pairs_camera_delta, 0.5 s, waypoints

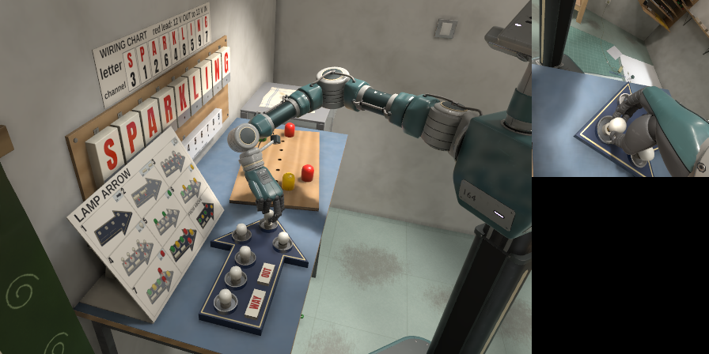R 10 101 1094, -4 84 55, 64 44 -63, 18, tips 14 29 124, 23 62 125, 5 63 125, -10 42 56, -22 42 51. Base. Camera 758, 3 -83 -55

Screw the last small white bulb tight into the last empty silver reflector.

position x=-1 y=+4 z=+3 rotation rx=-0.2 ry=+0.8 rz=+0.6 grip=-15 thumb thumb_x=+2 thumb_y=+21 thumb_z=-7 index index_x=-2 index_y=-11 index_z=-4 middle middle_x=+0 middle_y=-11 middle_z=-5 ring ring_x=+0 ring_y=+0 ring_z=+0 little little_x=+1 little_y=-1 little_z=+1 | base forward=+0 left=+0 turn_left=+0.0
